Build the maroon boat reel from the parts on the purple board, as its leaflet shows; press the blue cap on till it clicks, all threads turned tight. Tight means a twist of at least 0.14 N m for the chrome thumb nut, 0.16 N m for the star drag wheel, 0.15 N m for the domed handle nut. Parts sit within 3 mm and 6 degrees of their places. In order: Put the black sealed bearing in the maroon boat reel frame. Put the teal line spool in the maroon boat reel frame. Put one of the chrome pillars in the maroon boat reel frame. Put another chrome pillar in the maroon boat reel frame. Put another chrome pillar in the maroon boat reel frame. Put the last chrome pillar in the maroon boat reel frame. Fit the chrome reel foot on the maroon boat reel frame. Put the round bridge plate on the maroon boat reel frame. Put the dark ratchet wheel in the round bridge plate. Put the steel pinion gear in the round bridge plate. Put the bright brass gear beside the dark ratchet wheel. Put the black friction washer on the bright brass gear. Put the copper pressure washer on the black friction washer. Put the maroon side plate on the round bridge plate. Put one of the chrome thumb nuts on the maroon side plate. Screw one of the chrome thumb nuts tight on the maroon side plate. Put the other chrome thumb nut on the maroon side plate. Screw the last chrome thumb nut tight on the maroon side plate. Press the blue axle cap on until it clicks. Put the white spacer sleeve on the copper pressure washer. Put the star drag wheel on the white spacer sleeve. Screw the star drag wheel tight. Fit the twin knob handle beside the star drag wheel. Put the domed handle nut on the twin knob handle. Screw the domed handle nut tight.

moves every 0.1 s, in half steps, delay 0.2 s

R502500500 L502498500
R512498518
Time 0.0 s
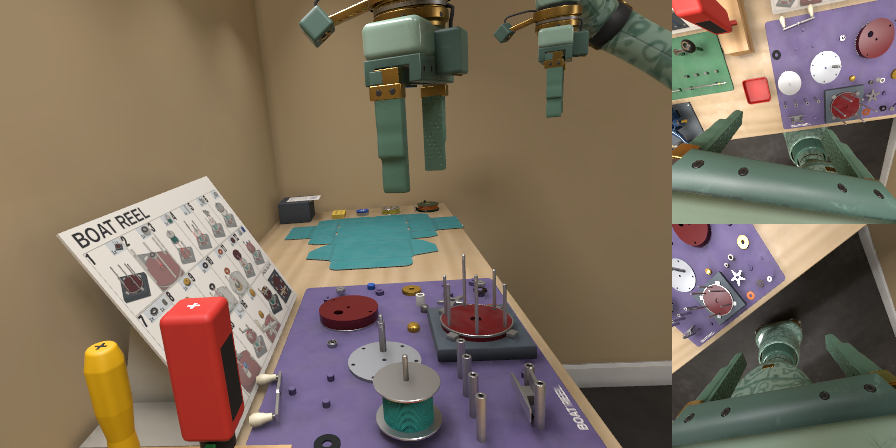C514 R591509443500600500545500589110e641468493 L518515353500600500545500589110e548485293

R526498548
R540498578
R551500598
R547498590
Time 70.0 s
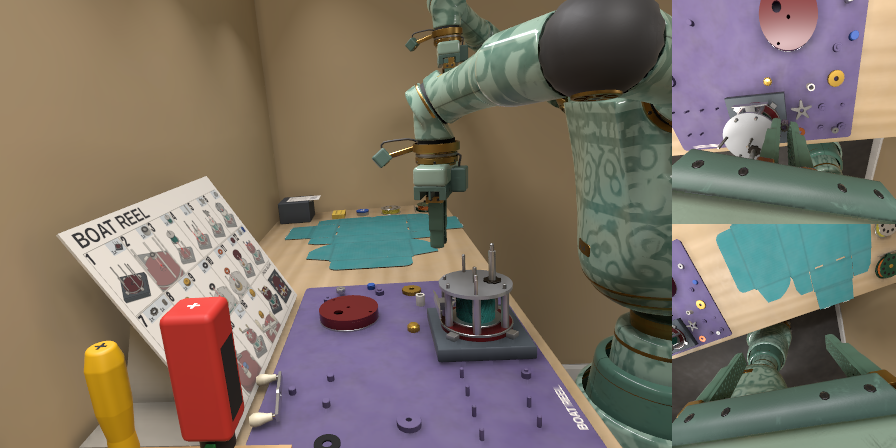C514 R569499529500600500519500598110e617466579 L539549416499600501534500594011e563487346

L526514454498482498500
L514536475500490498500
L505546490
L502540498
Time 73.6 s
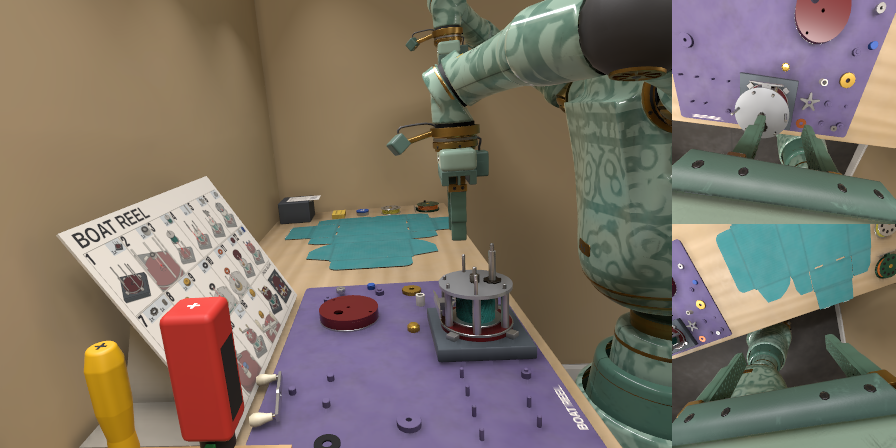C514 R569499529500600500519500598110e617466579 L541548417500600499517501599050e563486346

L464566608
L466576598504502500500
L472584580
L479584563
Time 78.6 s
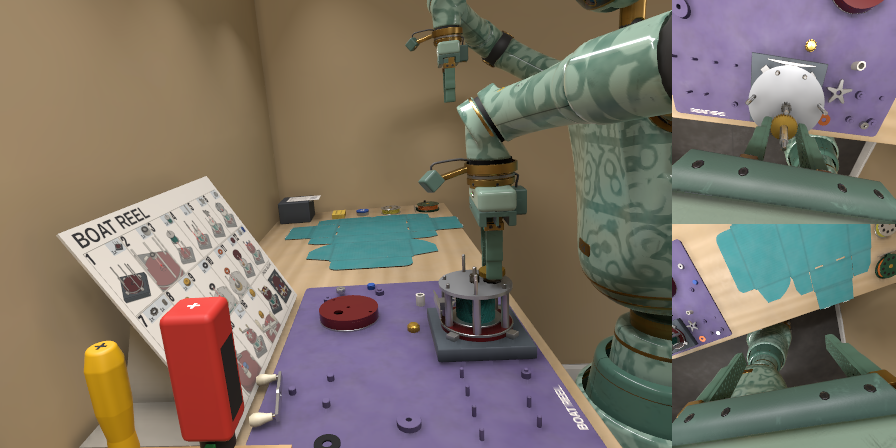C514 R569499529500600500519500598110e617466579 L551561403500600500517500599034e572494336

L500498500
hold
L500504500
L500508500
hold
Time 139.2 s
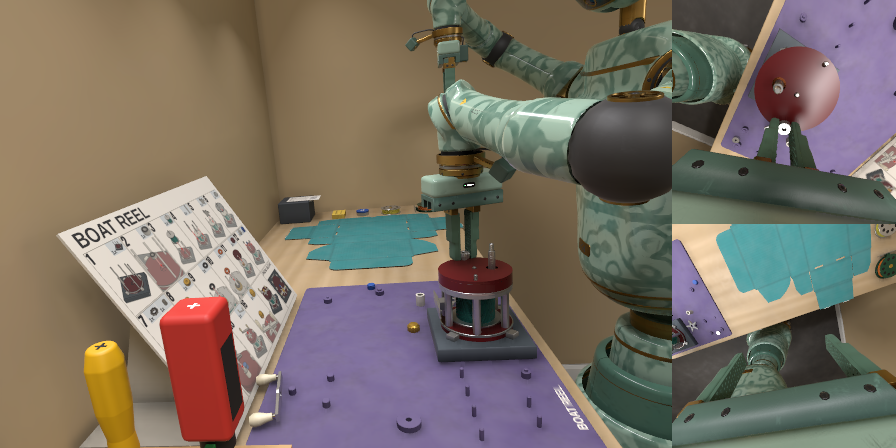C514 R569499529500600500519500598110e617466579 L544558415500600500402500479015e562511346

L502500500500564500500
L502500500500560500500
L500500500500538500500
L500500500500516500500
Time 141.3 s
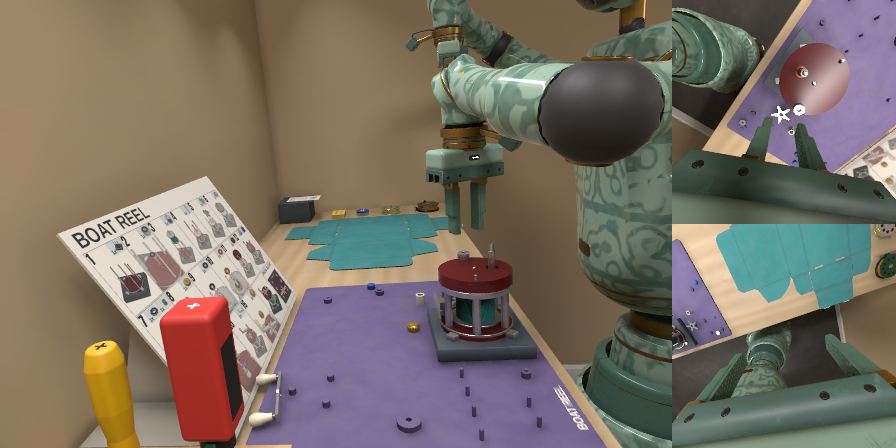C514 R569499529500600500519500598110e617466579 L548549422500600500410500456032e557503351

L516508531502402500500
L518510531500402500500
L518512531500400500500
L516514531500400500500
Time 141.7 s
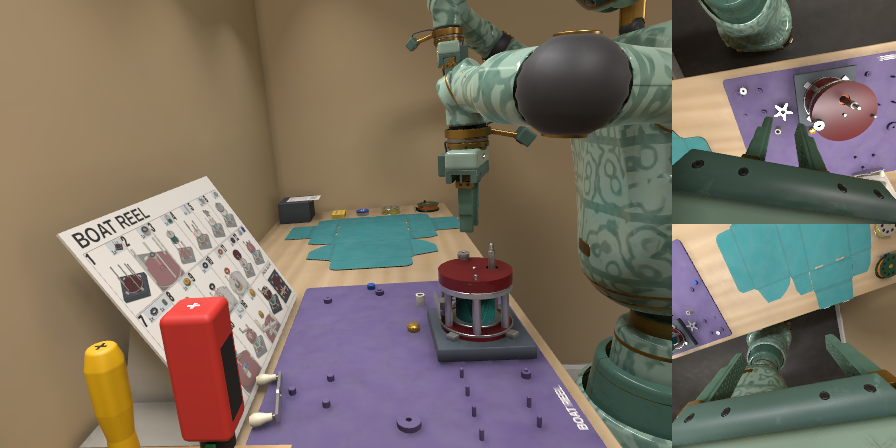C514 R569499529500600500519500598110e617466579 L551550429500600500471500404032e553495359

L516516531502402500500
L518518531502402500500
L518522531500400500500
L516524531500400500500
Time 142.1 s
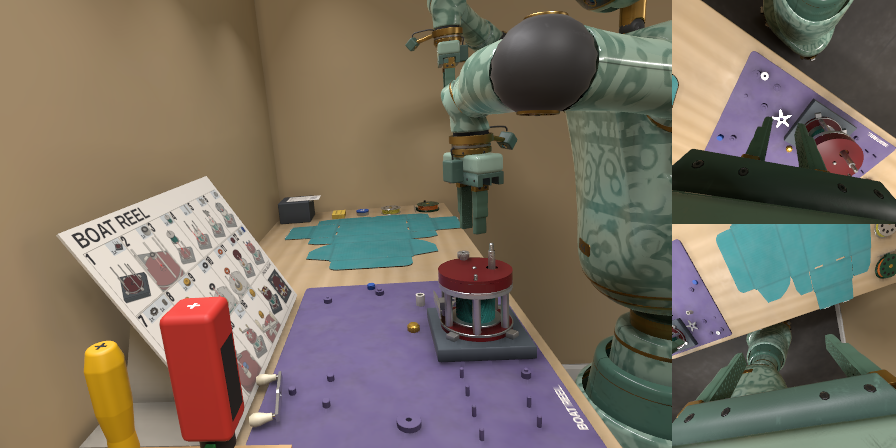C514 R569499529500600500519500598110e617466579 L554553436500600500534500406032e550492364

L518530531500400500500
L518534531502402500500
L516540531502406500500
L514548529500412500500
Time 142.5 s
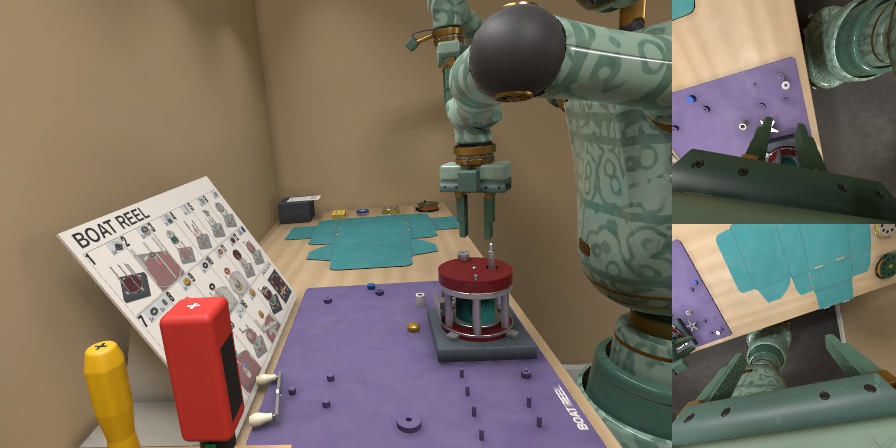C514 R569499529500600500519500598110e617466579 L558560443499600499592500461032e547487376

L512556523500424500500
L511562519502438500500
L509556511502460500500
L506542504502480500500
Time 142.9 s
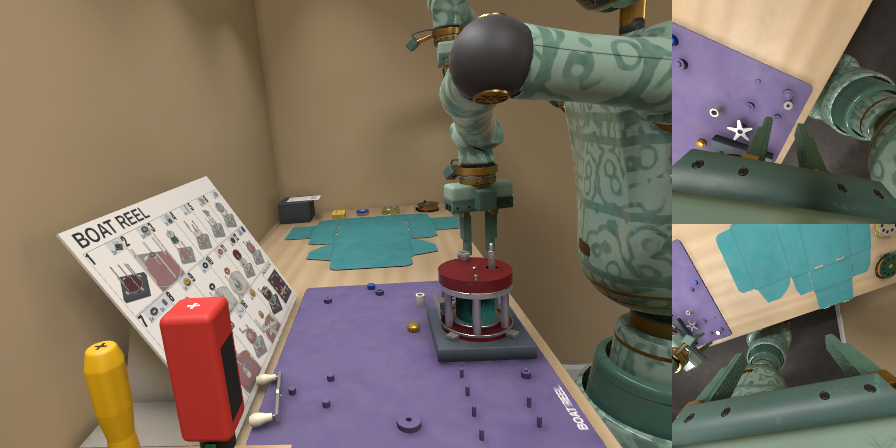C514 R569499529500600500519500598110e617466579 L560569449499600499599501515032e545489383

L502522502
hold
hold
hold
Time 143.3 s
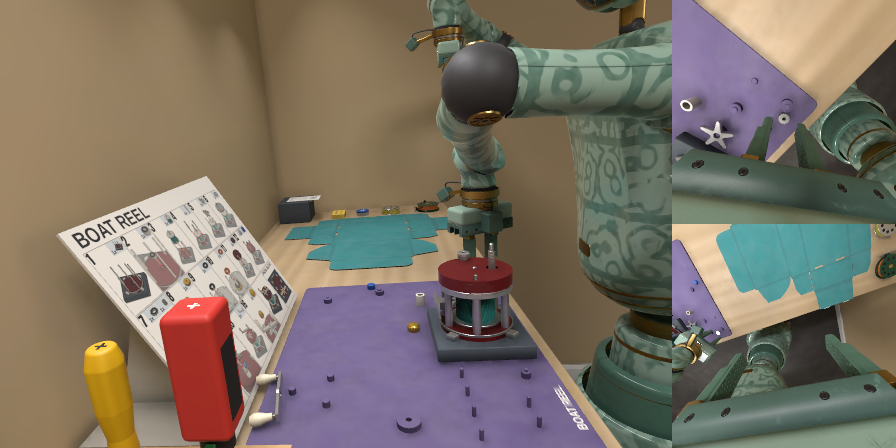C514 R569499529500600500519500598110e617466579 L561578450500600500594501534032e544494387

Le499518490
Le499542482
Le502562478
Le506568480
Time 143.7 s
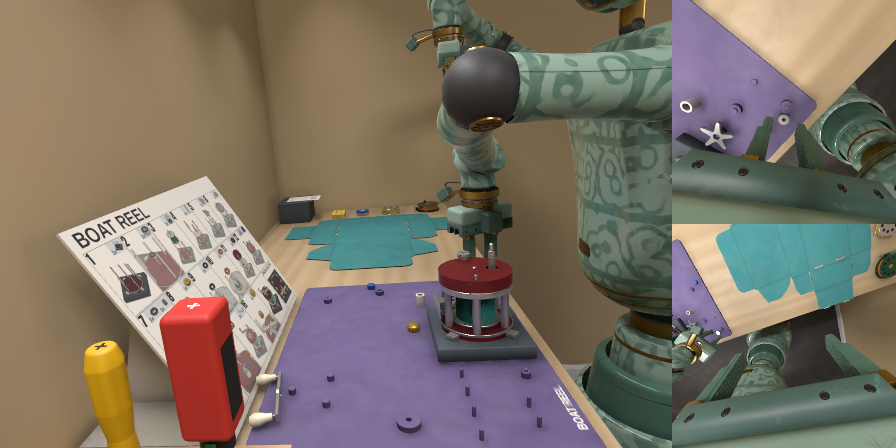C514 R569499529500600500519500598110e617466579 L561578450500600500594500534032e544498385

L502500500e507568483
Le507554488
hold
L500500500500500500500
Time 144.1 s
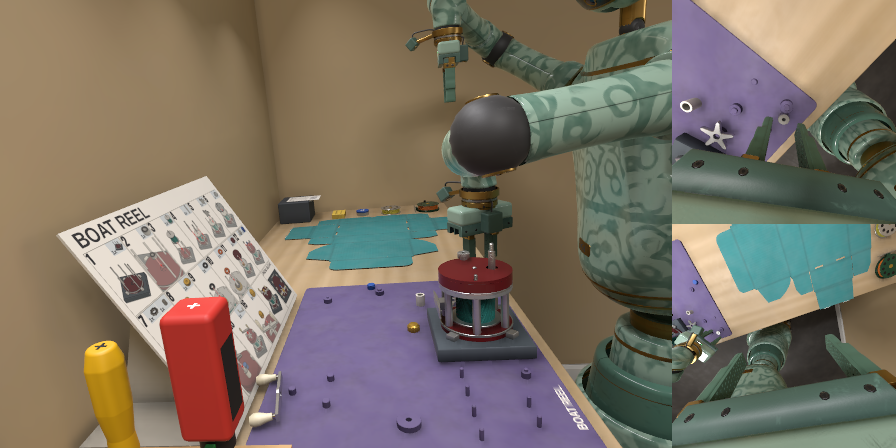C514 R569499529500600500519500598110e617466579 L561578450500600500594500534032e544509382

hold
hold
L500518502
L500534502
L500534500
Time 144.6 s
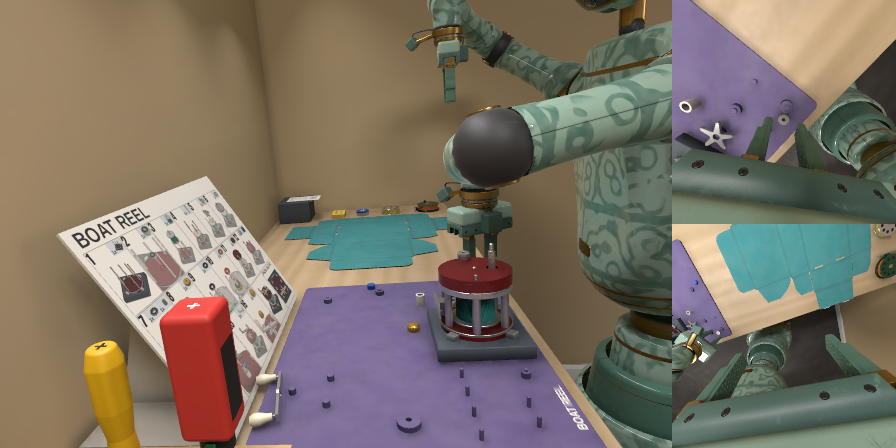C514 R569499529500600500519500598110e617466579 L561579450500600500594500534032e545512381

L500524500
L502512500
L502504500500500500476
hold
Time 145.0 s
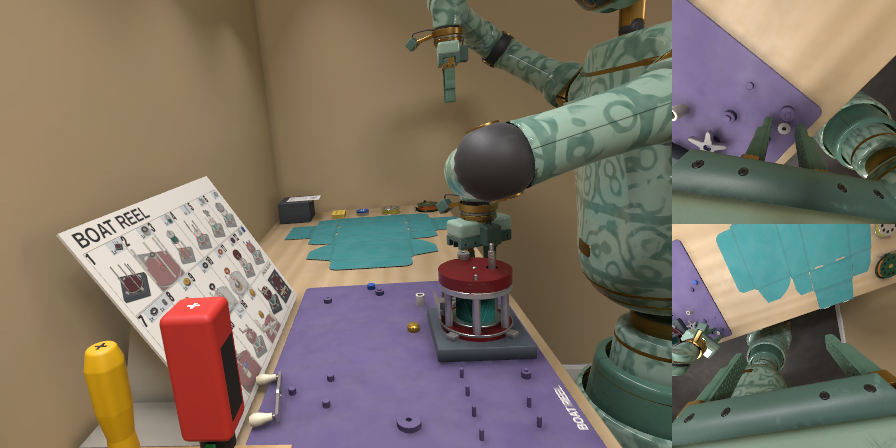C514 R569499529500600500519500598110e617466579 L561585450500600500594500534032e546517382

hold
hold
L500494500
L500470498
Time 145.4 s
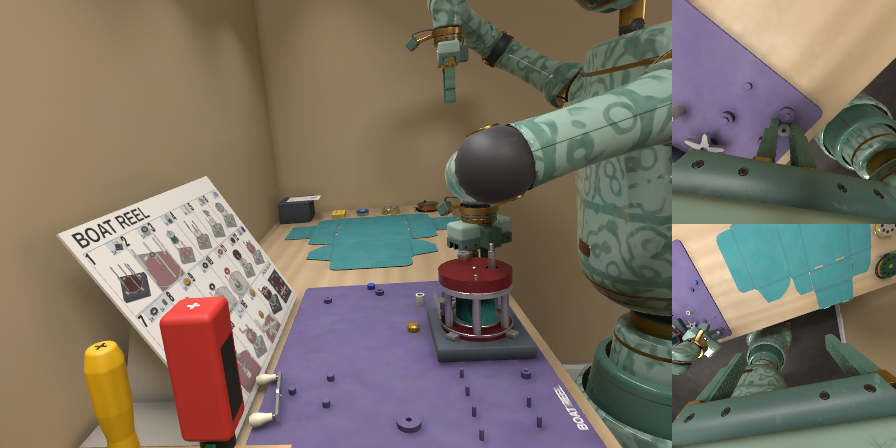C514 R569499529500600500519500598110e617466579 L561586450500600500594500534016e546518382

L498440494500496500500
L492418471500482500500
L484406447500466500500e511428441
L476404426500452500500e524426416
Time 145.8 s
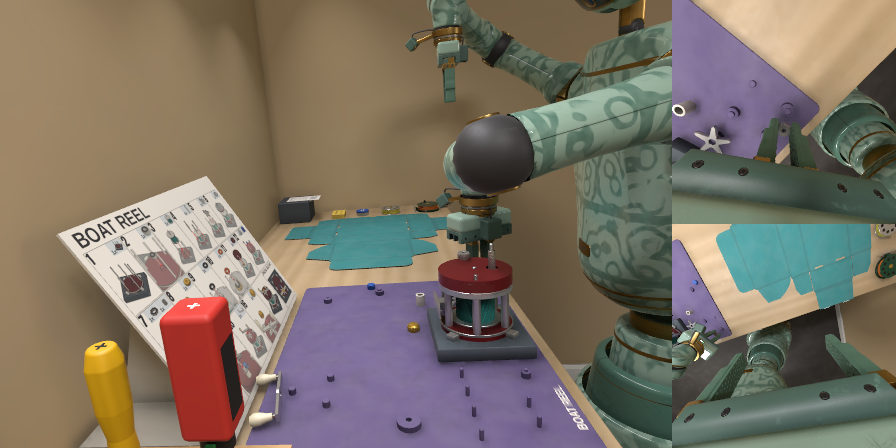C514 R569499529500600500519500598110e617466579 L561577449500600500593500536016e545509378

L471406410498442498500
L468412399498434498500
L466418395498430498500
L464428389498428500500
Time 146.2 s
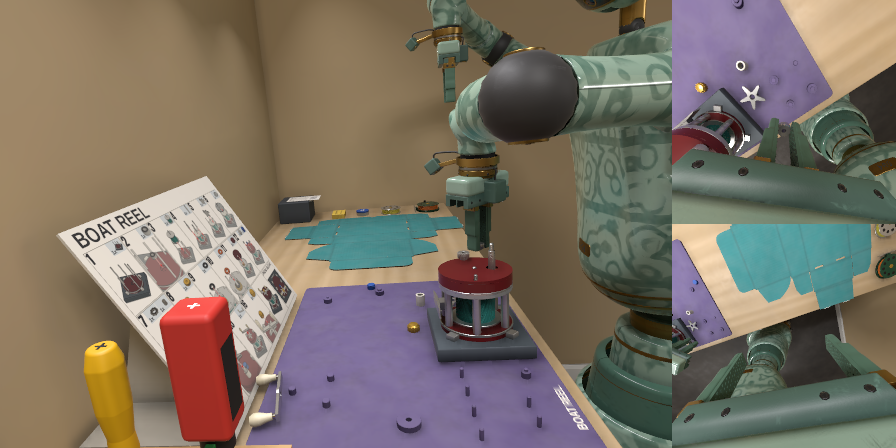C514 R569499529500600500519500598110e617466579 L555557433499600501574500567016e553494358

L462438387498426500500
L464456389498426500500
L466476395498432498500
L472506416498446498500
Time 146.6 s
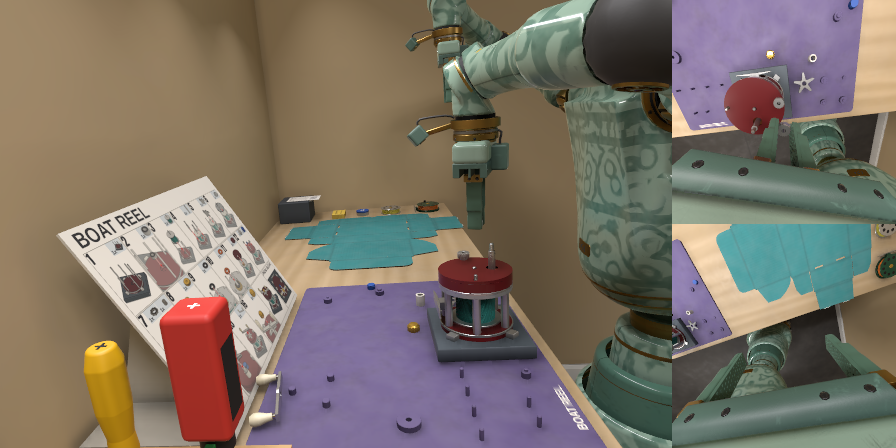C514 R569499529500600500519500598110e617466579 L548543410499600501530499595016e570488338

L481532438498460500500
L489544465498476502500
L495540484498488500500
L498524494
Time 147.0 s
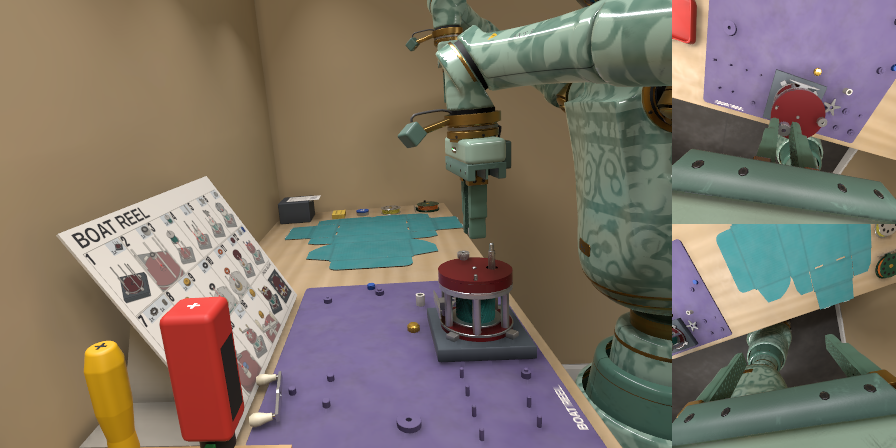C514 R569499529500600500519500598110e617466579 L543546394500600501494499600016e579493331

hold
hold
hold
L502512500500500502500
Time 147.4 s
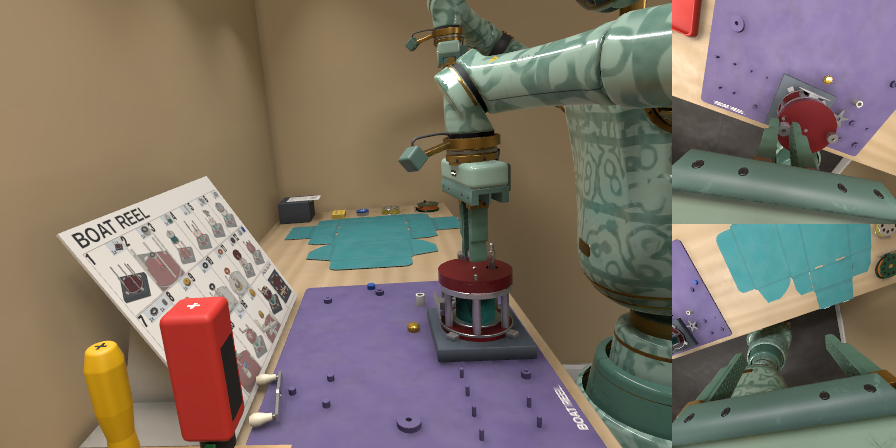C514 R569499529500600500519500598110e617466579 L542550393500600500492500600016e579494331

L502522500
L502526498
L502522498
L502518500
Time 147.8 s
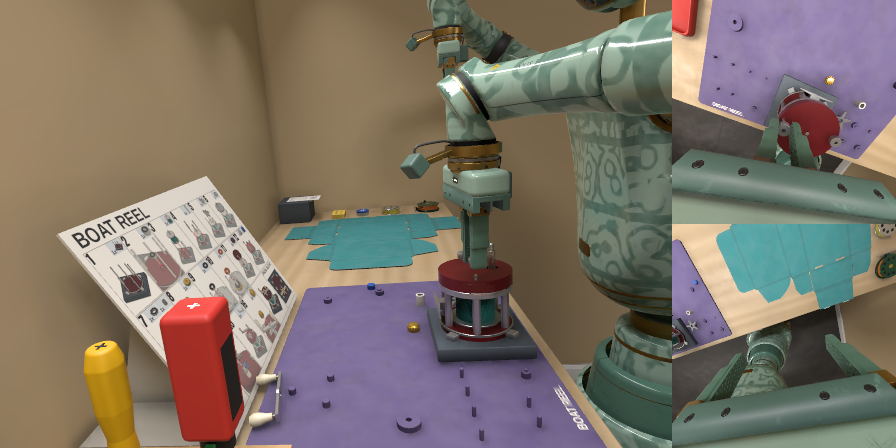C514 R569499529500600500519500598110e617466579 L542553393499600500492500600016e579495331

L500512500
L500506500
hold
hold
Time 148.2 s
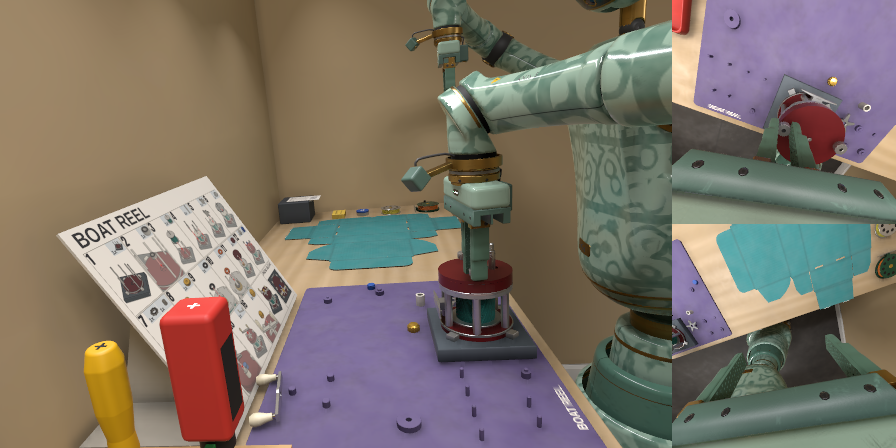C514 R569499529500600500519500598110e617466579 L542557393499600500492500600016e579496331

L502500500500548502500
L502500500500594502500
L502500500500614500500
L502500500498616500500
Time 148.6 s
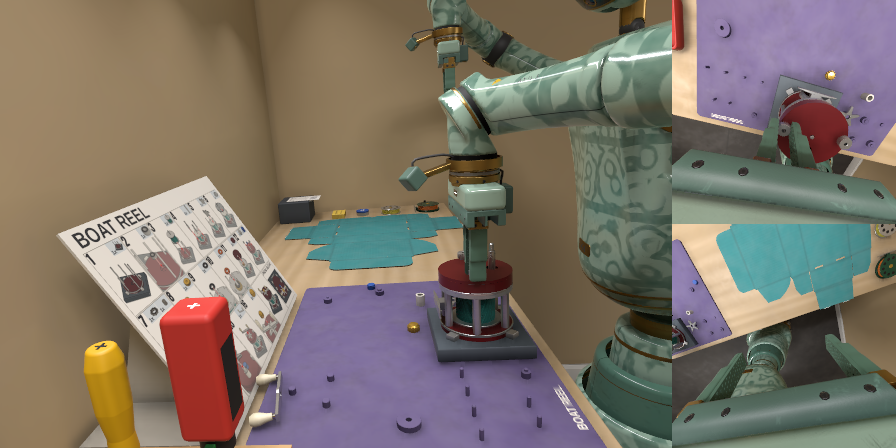C514 R569499529500600500519500598110e617466579 L542557393498600500525500597016e579497330

L502500500498616500500
L502500500498616500500
L502500500500616500500
L502500500500616500500e500502500
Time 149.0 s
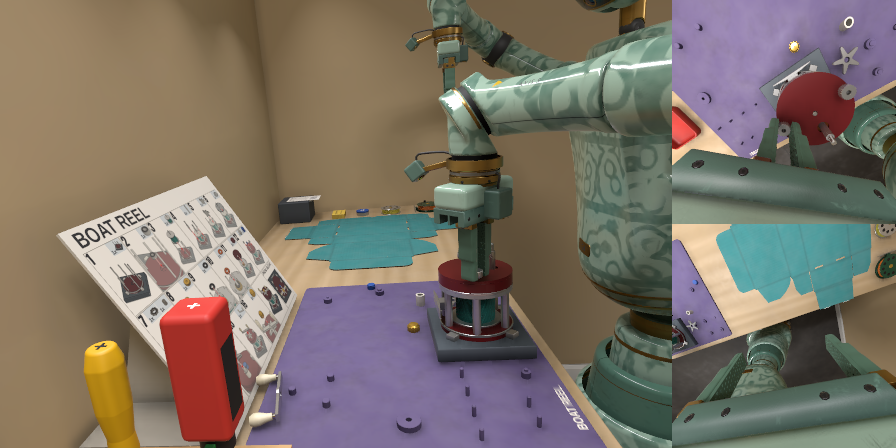C514 R569499529500600500519500598110e617466579 L542557393499600500584501555016e579499330

L502500500498618500500
L500500498498618500500
L500500498500616500500
L500500498500616500500
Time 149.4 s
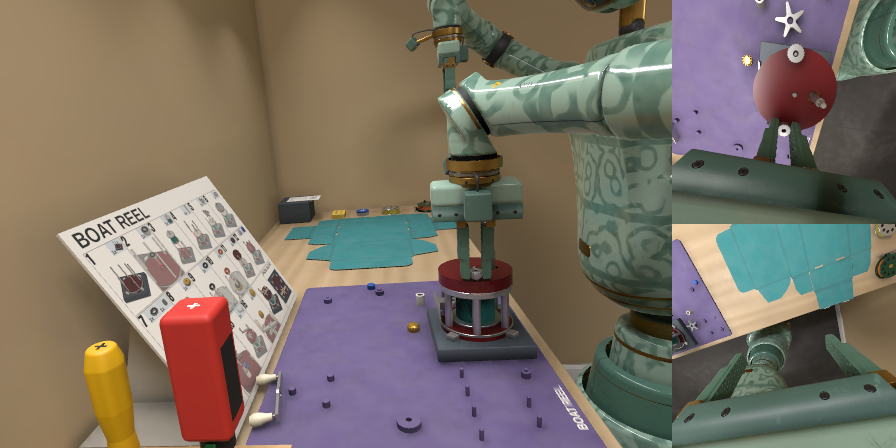C514 R569499529500600500519500598110e617466579 L543557393500600500596500472016e579500330

L500500500500616502500
L500500500500616502500
L500500500500616500500e498502502
L500500500500616500500
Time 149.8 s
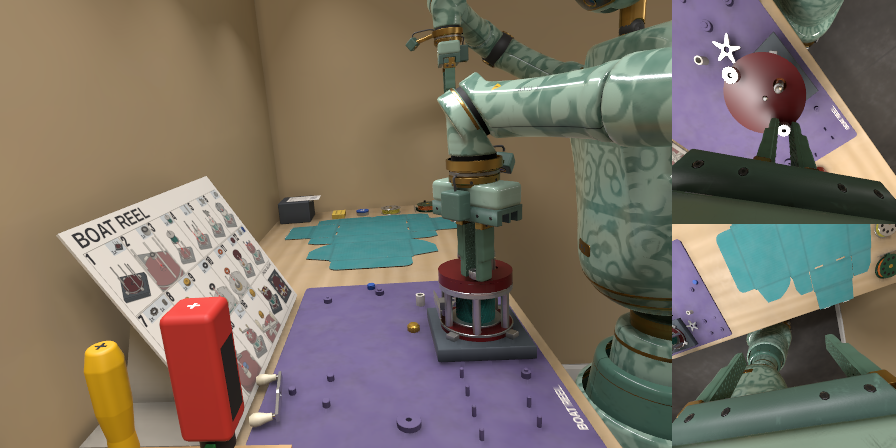C514 R569499529500600500519500598110e617466579 L543557393500600500542500409016e579502330

L500500500500616502500
L500500500500616502500
L500500500500616502500
L500500500500616500500
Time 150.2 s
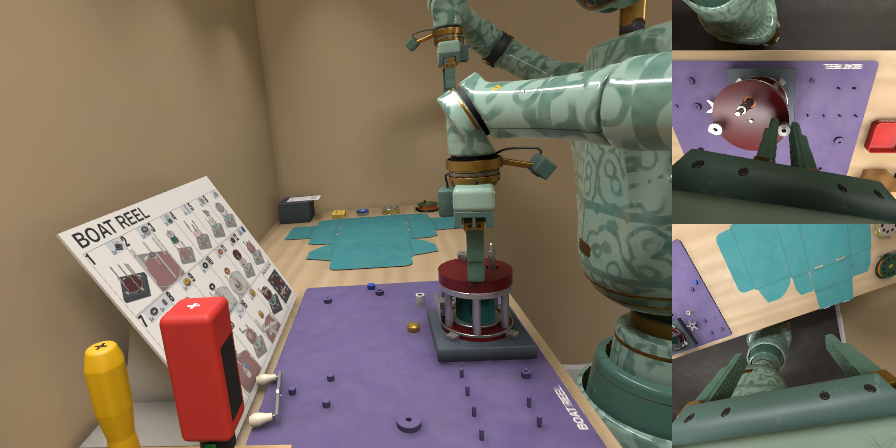C514 R569499529500600500519500598110e617466579 L543557393500600500450500414016e579503330

L500500502498616500500
L500500502500610502500e498502504
L500500502500570500500
L500500502500526500500
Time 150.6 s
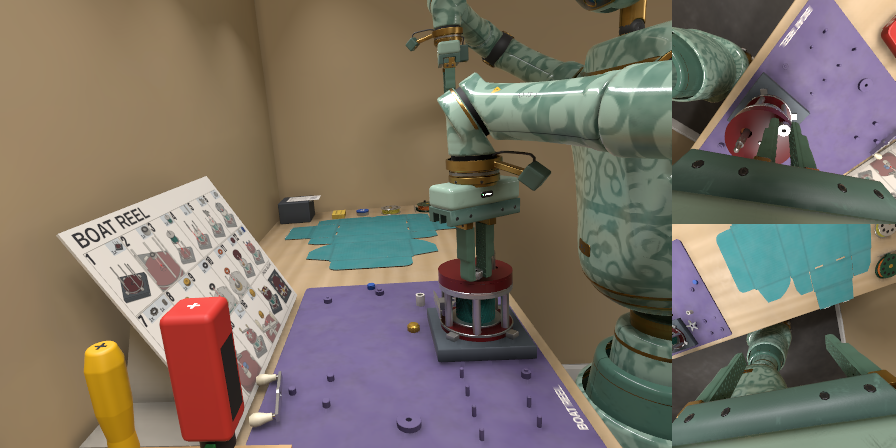C514 R569499529500600500519500598110e617466579 L543557393500600499404499470016e578505331

hold
hold
L500500502502498500513
hold
